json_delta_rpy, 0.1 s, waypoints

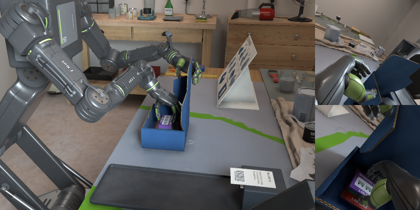R 459 25 777, 0 0 -100, 100 0 0, 45, tips 15 16 124, 21 75 126, 4 75 125, -12 74 121, -27 70 109. L 527 110 924, 1 -93 -38, -100 0 -1, 39, tips 16 -18 124, 21 -71 125, 4 -72 125, -13 -72 122, -27 -74 110. Base. Camera 567 -1153 1324, -12 92 -38, 99 13 0

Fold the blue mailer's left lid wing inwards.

{"right": {"position": {"x": -2.0, "y": 0.0, "z": -3.3}, "rotation": {"roll": 0.0, "pitch": 0.2, "yaw": 0.0}, "grip": 0.51, "thumb": {"thumb_x": 0.0, "thumb_y": -3.0, "thumb_z": 0.0}, "index": {"index_x": 0.0, "index_y": 3.0, "index_z": 0.0}, "middle": {"middle_x": 0.0, "middle_y": 3.0, "middle_z": 0.0}, "ring": {"ring_x": -1.0, "ring_y": 3.0, "ring_z": 0.0}, "little": {"little_x": 0.0, "little_y": 4.0, "little_z": 0.0}}, "left": {"position": {"x": -4.2, "y": 20.0, "z": -2.0}, "rotation": {"roll": 0.1, "pitch": 0.0, "yaw": -0.4}, "grip": 0.36, "thumb": {"thumb_x": -0.4, "thumb_y": -3.3, "thumb_z": 0.1}, "index": {"index_x": -0.2, "index_y": 0.2, "index_z": 0.0}, "middle": {"middle_x": 0.0, "middle_y": -0.4, "middle_z": 0.3}, "ring": {"ring_x": 0.0, "ring_y": -0.5, "ring_z": 0.0}, "little": {"little_x": 0.0, "little_y": -0.7, "little_z": 0.0}}, "base": {"forward": -0.3, "left": 0.4, "turn_left": 0.0}}
